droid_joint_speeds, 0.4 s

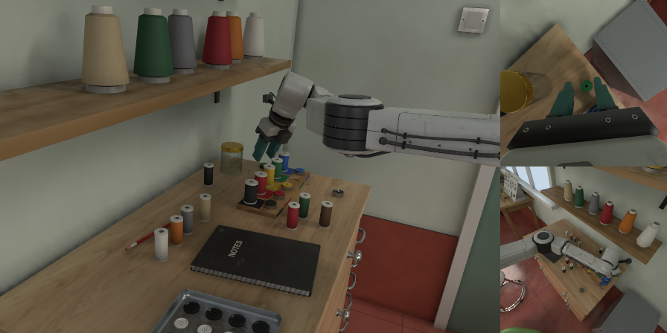R joints 39 85 93 73 111 67 -47, 593 -692 893, 14 -39 -91, -94 -35 1, 39. Torso joints 338. Base. Camera 975 344 1281, -29 -88 -36, -96 29 7

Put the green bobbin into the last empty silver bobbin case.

[0.02, -0.01, 0.00, -0.03, 0.00, -0.01, 0.00, 0.58, 0.000, 0.000, 0.000, 0.000]
